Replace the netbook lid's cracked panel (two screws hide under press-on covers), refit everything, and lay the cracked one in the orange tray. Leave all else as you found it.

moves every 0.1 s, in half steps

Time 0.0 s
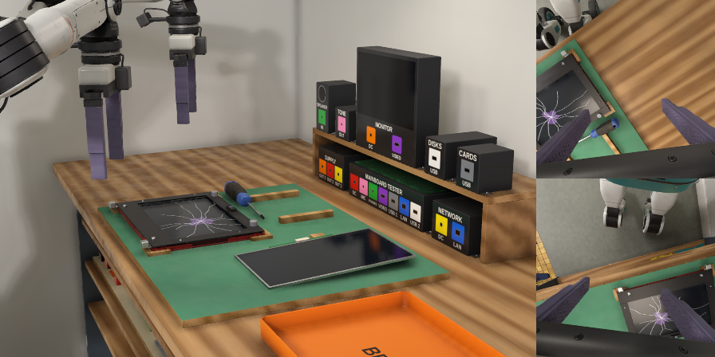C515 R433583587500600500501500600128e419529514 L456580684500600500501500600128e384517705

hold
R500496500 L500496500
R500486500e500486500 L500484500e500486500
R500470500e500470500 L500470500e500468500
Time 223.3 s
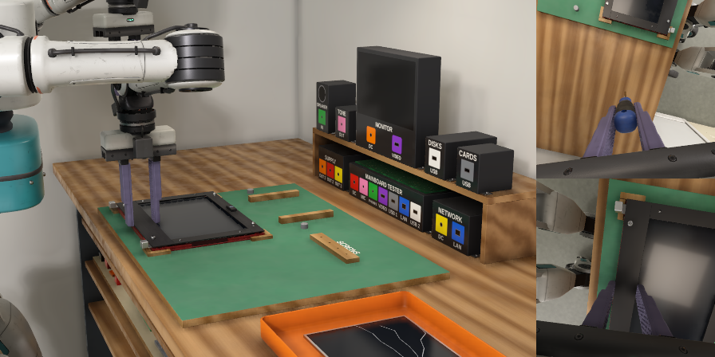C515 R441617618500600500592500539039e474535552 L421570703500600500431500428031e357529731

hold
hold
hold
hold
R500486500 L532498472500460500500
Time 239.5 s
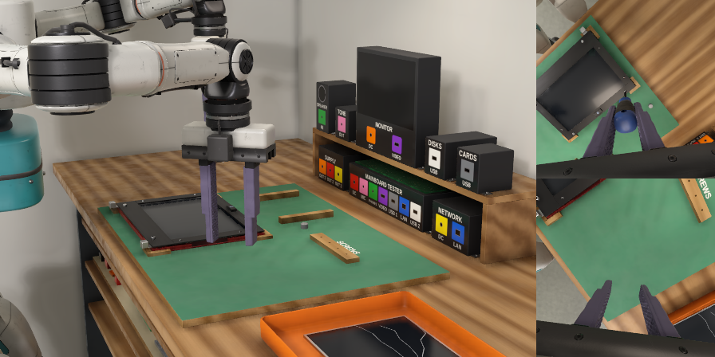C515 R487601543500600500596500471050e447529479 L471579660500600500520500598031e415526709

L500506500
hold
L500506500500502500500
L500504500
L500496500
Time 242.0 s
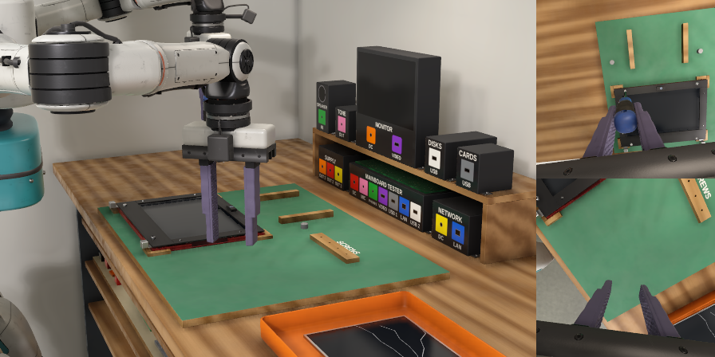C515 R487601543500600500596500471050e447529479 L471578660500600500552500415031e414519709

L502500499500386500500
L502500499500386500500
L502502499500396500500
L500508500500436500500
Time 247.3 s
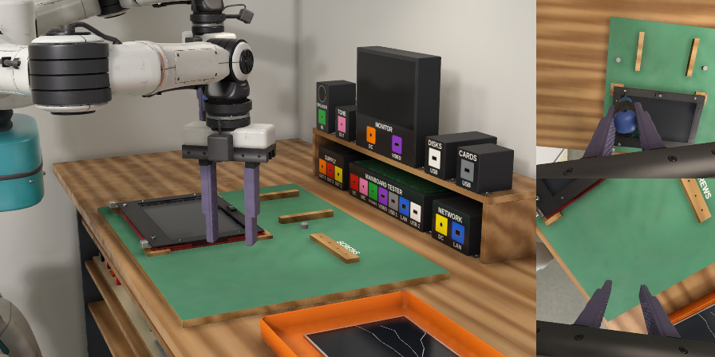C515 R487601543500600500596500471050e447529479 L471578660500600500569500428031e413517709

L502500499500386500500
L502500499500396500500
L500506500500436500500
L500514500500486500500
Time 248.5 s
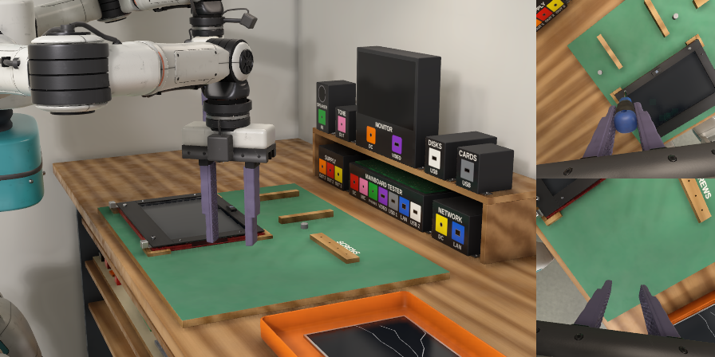C515 R487601543500600500596500471050e447529479 L470579660500600500484500401031e414519709

L500506503500616500500
L500506503500616500500
L503506503500614500500e500508503
L501506502500614500500
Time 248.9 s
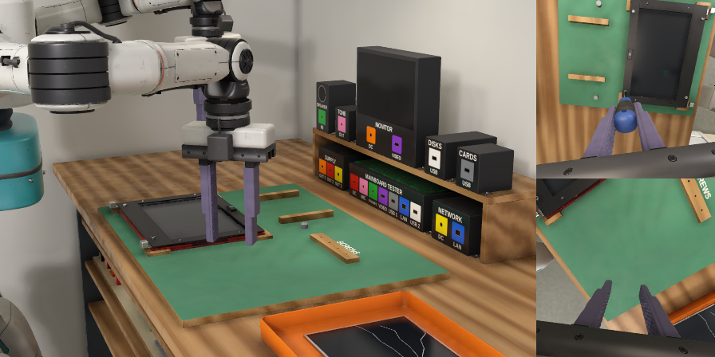C515 R487601543500600500596500471050e447529479 L470579661500600500414500449031e414521709

L501506502500616500500
L501506502500616500500
L503506500500614500500
L503506500500614500500
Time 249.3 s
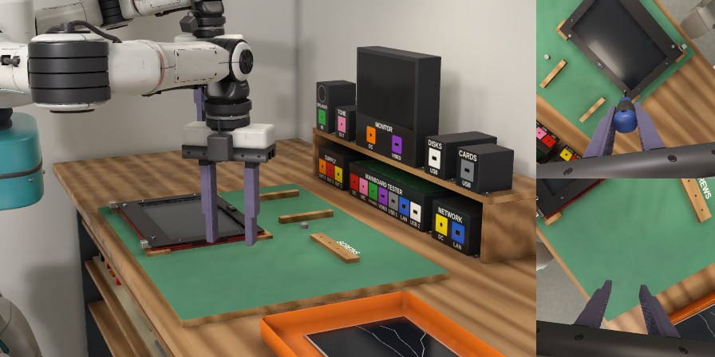C515 R487601543500600500596500471050e447529479 L471579661500600500405500532031e414523709

L503506500500616500500e502504499
L502506499500616500500
L502506499500614500500
L502506499500616500500
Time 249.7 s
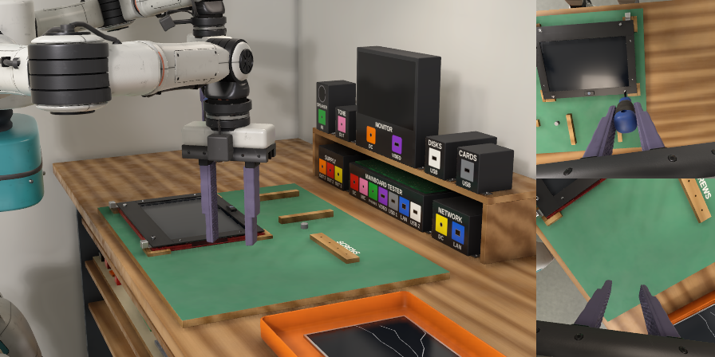C515 R487601543500600500596500471050e447529479 L471579661500600500464500593031e415524709

L502506499498616501500
L500506497500606500500
L499506498500566500500
L500506500500524500500
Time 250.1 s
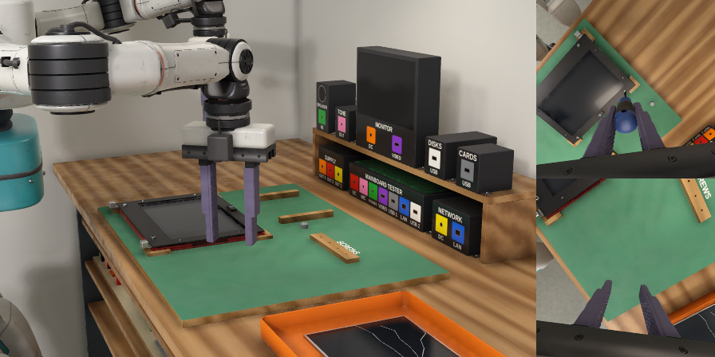C515 R487601543500600500596500471050e447529479 L471579660501600500524500597031e415526709

hold
hold
L500496500
L500488500500494500500
L500488500500458500500
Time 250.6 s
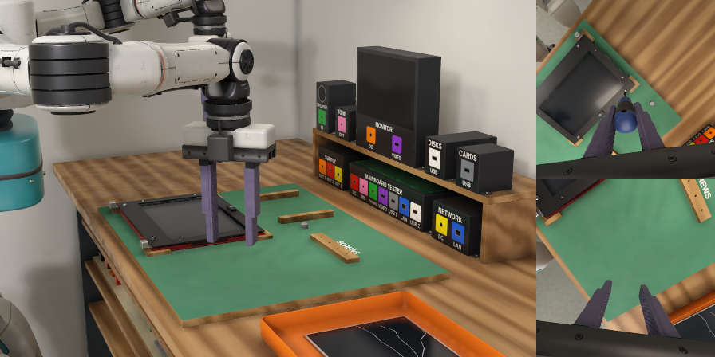C515 R487601543500600500596500471050e447529479 L471578660500600500523500597031e415525709

L498494501500418500500e499484498
L498498501500400500500
L498500501498396501500
L498500501498396501500
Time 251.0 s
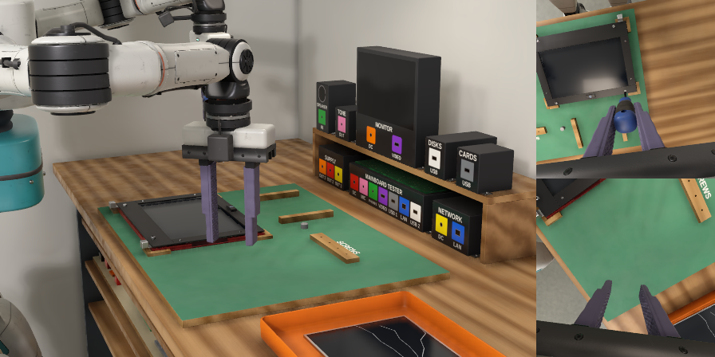C515 R487601543500600500596500471050e447529479 L471578661500600500454500589031e415523709

L498500501500396500500
L498500501500396500500
L498500501500396500500
L498500501500396500500
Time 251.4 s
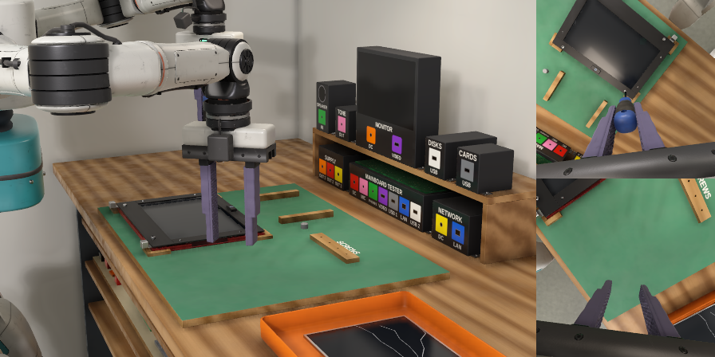C515 R487601543500600500596500471050e447529479 L471578661500600500404500529031e414522709

L499500498500396500500
L499500498500396500500e496486501
L499500498500396500500
L499500498500394500500
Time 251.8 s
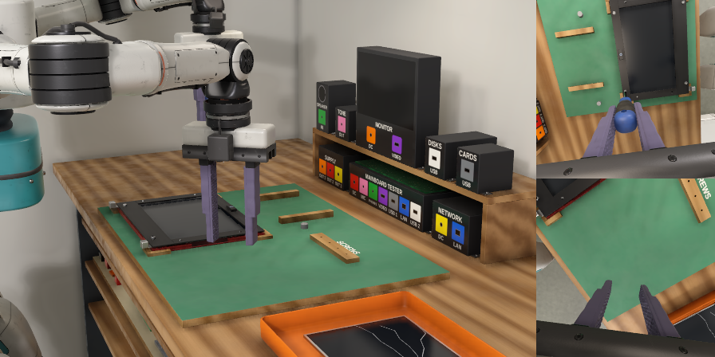C515 R487601543500600500596500471050e447529479 L471578661500600500413500451031e414520709

L499500498500394500500
L499498498500396500500
L499500498500404500500
L500508500502440499500
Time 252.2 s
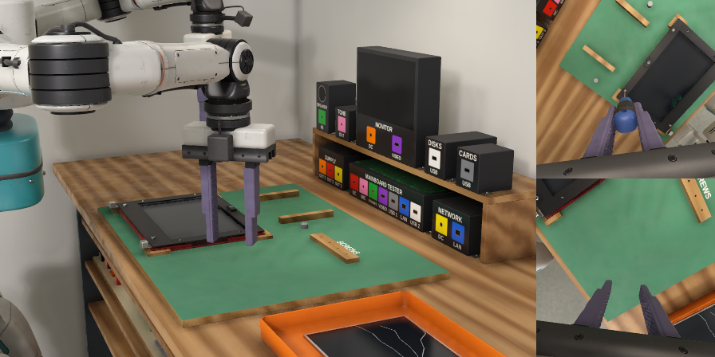C515 R487601543500600500596500471050e447529479 L470578660500600500473500404031e414519709

L500514500502488499500
L500512500500542500500
L501506502500584500500
L501506502500604500500e500502500
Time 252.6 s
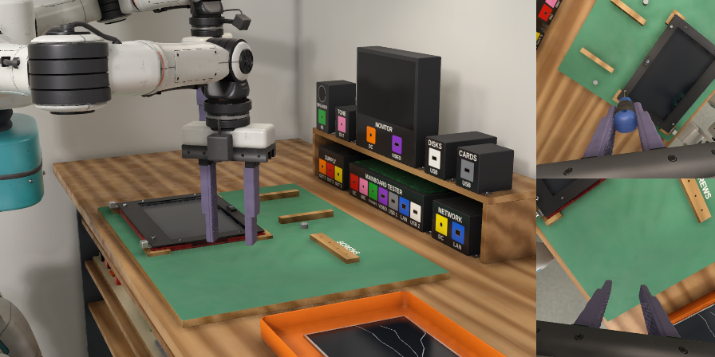C515 R487601543500600500596500471050e447529479 L470579660500600500451500413031e414520709

L501506502500608500500
L501506502500608500500
L501506502500608500500
L501506502500608500500
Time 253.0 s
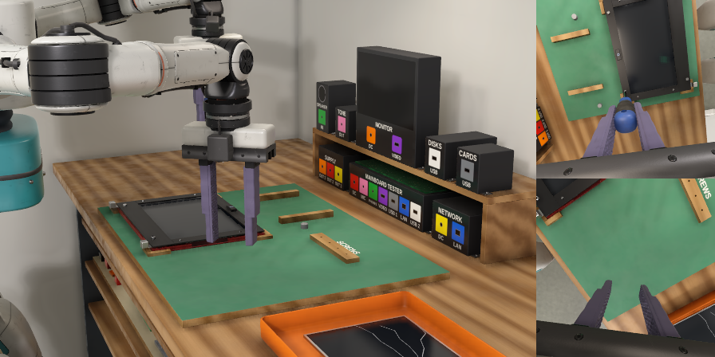C515 R487601543500600500596500471050e447529479 L471579661500600500403501476031e414521709

L503506500500608500500
L503506500501608502500
L503506500501608502500
L503506500500608500500
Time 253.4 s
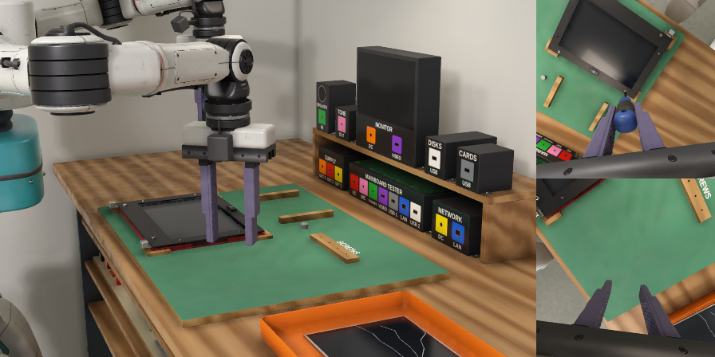C515 R487601543500600500596500471050e447529479 L471579661500600500416500554031e415523709

L502506499500608500500e500502500
L502506499500608500500
L502506499500602500500
L500506500500564500500
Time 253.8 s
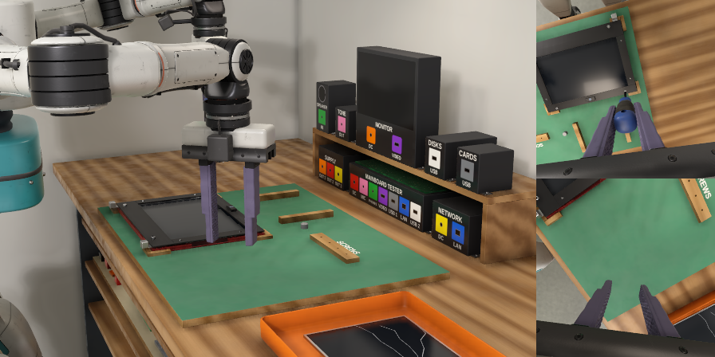C515 R487601543500600500596500471050e447530479 L471579661500600500479500598031e415524709

L500506500500524500500
hold
hold
L500496500500492500500
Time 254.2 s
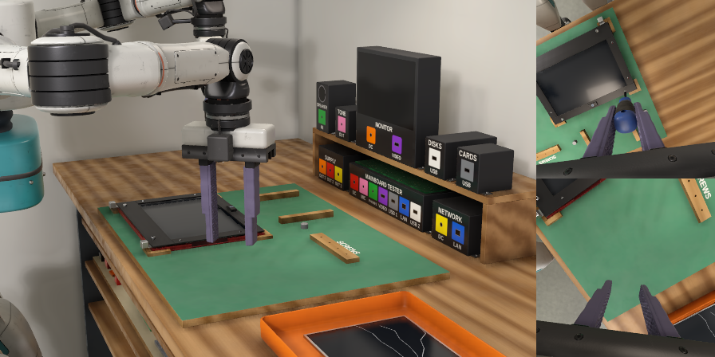C515 R487601543500600500596500471050e447530479 L471579661500600500488500599031e415524709

L500486500500482500500
L500476500500486500500
L496474498500488500500
L481482490500452500500
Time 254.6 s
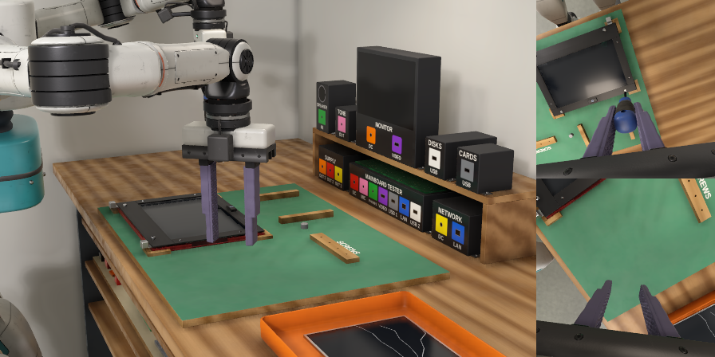C515 R487601543500600500596500471050e447530479 L471575661500600500476500597031e415522709

L464492483500410500500
L457494482498394501500
L457494482498390501500e485482510
L457496482498388501500e485478508
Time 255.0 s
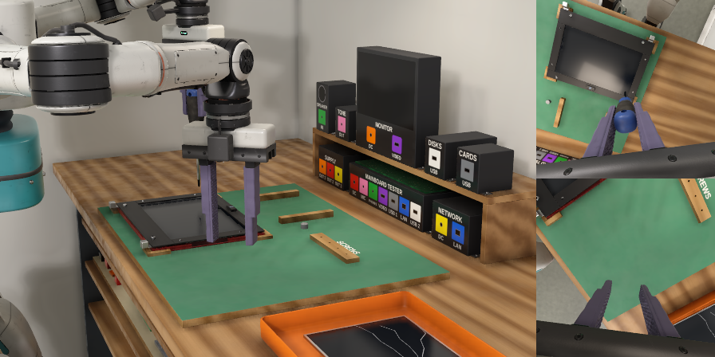C515 R487601543500600500596500471050e447529479 L462574657500600500416500555031e412519711

L456496480500388500500
L456494480500388500500
L457494482498388501500
L457496482498388501500
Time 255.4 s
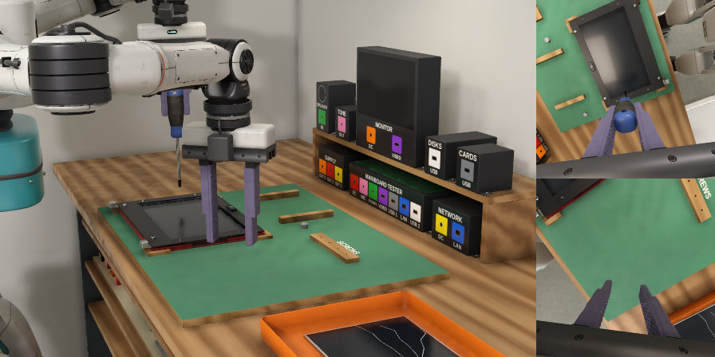C515 R487601543500600500596500471050e447529479 L453573652500600500404500472031e408516713

L457494482500388500500e486472502
L456494480500388500500e484472503
L456494480498388501500e484472500
L459496480498388501500e484470500
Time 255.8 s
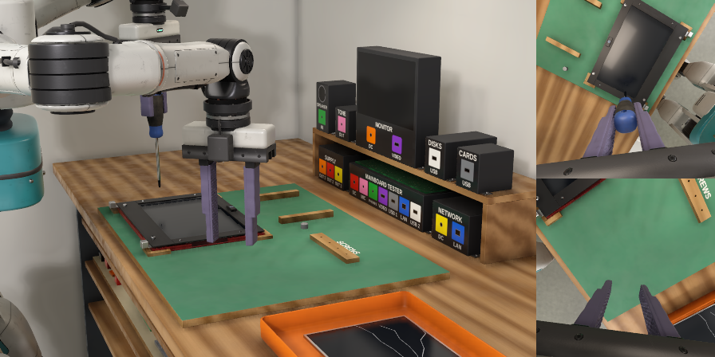C515 R487601543500600500596500471050e447529479 L443571648500600500458500409031e405510713

L457494482500388500500
L456494480500390500500
L456494480500390500500
L457494482500388500500e481462490
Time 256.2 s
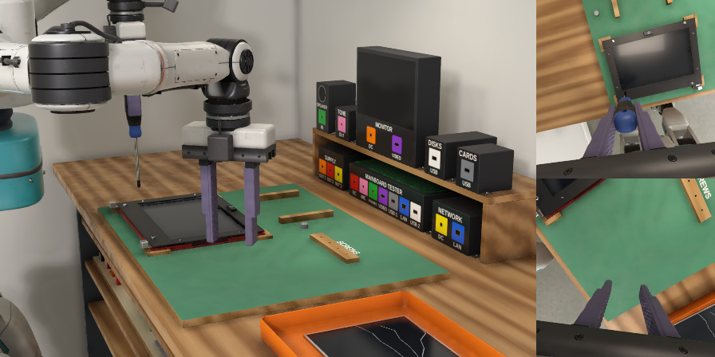C515 R487601543500600500596500471050e447529479 L433570644501600500541500409031e402503712

L461496483498396501500e479460489
L477496489498436501500e489476494
L492498497500478500500
hold
